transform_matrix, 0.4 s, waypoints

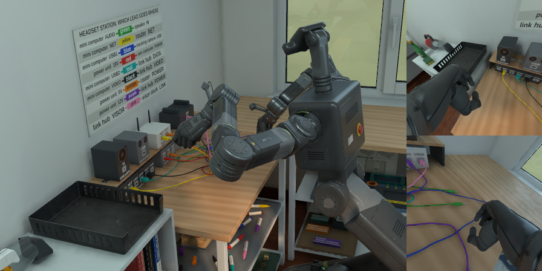R 445 -299 43, 22 15 -96, 57 -82 0, 7, tips 18 31 107, 18 63 108, 6 43 74, -10 40 66, -21 39 59. L 400 335 268, 35 -22 -91, -53 -85 0, 7, tips 17 -31 107, 18 -62 108, 6 -43 74, -10 -40 66, -22 -39 60. Base. Camera -467 1540 907, 51 -77 -38, -84 -53 -6
right matrix: 0.789 0.574 0.219 0.445 0.554 -0.819 0.150 -0.299 0.265 0.003 -0.964 0.043; gripper: 0.007; thumb: 0.018 0.031 0.107; index: 0.018 0.063 0.108; middle: 0.006 0.043 0.074; ring: -0.010 0.040 0.066; little: -0.021 0.039 0.059
left matrix: 0.776 -0.526 0.349 0.400 -0.479 -0.851 -0.218 0.335 0.411 0.002 -0.912 0.268; gripper: 0.007; thumb: 0.017 -0.031 0.107; index: 0.018 -0.062 0.108; middle: 0.006 -0.043 0.074; ring: -0.010 -0.040 0.066; little: -0.022 -0.039 0.060
base: 0.000 0.000 0.000

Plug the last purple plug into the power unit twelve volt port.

right matrix: 0.421 0.901 0.102 0.442 0.877 -0.433 0.208 -0.288 0.232 0.002 -0.973 0.048; middle: 0.005 0.044 0.074; little: -0.021 0.039 0.060
left matrix: 0.776 -0.526 0.348 0.400 -0.478 -0.851 -0.218 0.335 0.411 0.003 -0.912 0.268; gripper: 0.006; index: 0.017 -0.063 0.107; middle: 0.006 -0.044 0.074; ring: -0.010 -0.040 0.067
